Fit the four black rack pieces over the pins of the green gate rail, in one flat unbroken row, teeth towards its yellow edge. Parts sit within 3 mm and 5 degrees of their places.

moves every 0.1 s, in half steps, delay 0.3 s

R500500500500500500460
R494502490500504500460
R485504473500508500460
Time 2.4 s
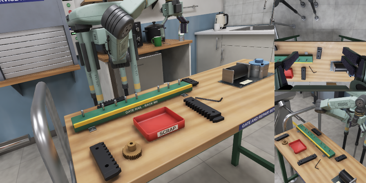C522 R541520475500600500589500546120e480497421

R470508447500518500460
R456514419500532500460
R444518398500544500460
R439518391500552500462e386524492
R439516391499558502500e371500516
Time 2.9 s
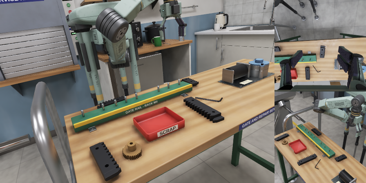C522 R534523462500600500596500529089e470501417

R439516391499562502500e379496525
R441516392499566502500e398504524
R445518397498566499500e417510523
R446518399498568499500
R445516401499570502500
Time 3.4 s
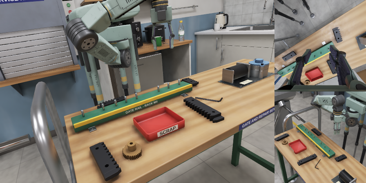C522 R518527434500600501597500475056e440505420

R445516401499572502500
R447516402497572501500
R447516402497572501500
R448516403500572500500
R448516403498572499500
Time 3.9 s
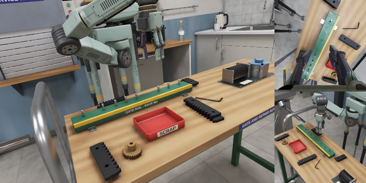C522 R504531408500600500563500422056e424506426

R448516403497572501500
R448516403497570501500
R447516400499572502500
R448516403499570502500
R447516398497570501500
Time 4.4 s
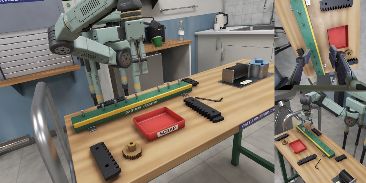C522 R491535385500600500509500400056e419506429

R447516398497566501500
R446518395497564501500
R445522392497562501500
R445528392497560501500
R452548405497554501500
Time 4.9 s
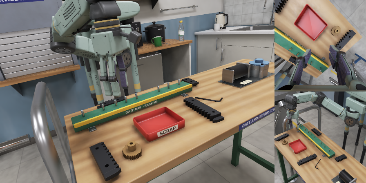C522 R476540359500600501449501414056e424506426

R464572425497546501500
R479582452497536501500
R492576477497524501500
R502556492497512501500
R504532497
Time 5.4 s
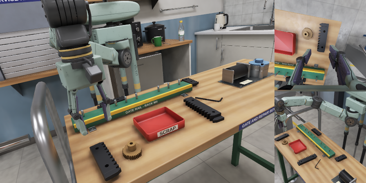C522 R464554337500600501416501445056e432514419

R503514499
R502504501500500500500
hold
hold
hold
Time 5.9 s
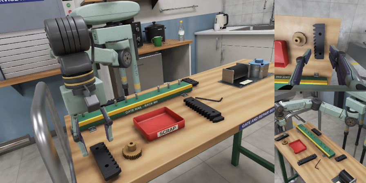C522 R464562336500600500413500450056e429518418

hold
R504516497
R507532495
R506546497
R503548499
R498536499
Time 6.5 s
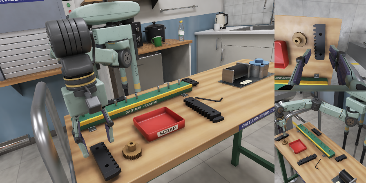C522 R465565336500600500413500450056e430519418

R500520500
hold
hold
hold
R500500500500498500469
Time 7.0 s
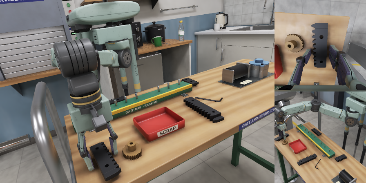C522 R465573336500600500413500450056e428523417

hold
hold
hold
hold
hold
hold
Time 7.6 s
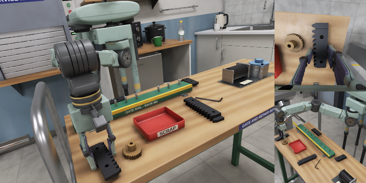C522 R465573336500600500414500449038e428523417

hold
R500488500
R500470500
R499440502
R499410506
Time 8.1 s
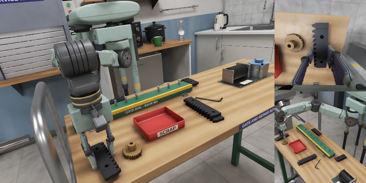C522 R465573336500600500414500449038e428523417

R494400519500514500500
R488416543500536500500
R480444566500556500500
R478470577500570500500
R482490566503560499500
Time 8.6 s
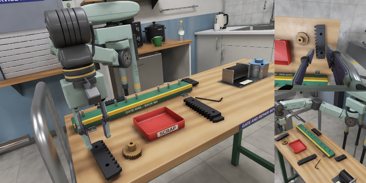C522 R465554339500600500410500456037e428512421

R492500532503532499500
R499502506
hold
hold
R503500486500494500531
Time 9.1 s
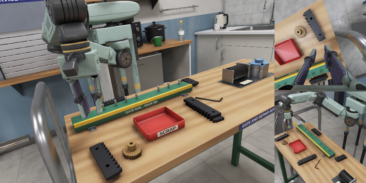C522 R461548352500600500400500497025e418507429

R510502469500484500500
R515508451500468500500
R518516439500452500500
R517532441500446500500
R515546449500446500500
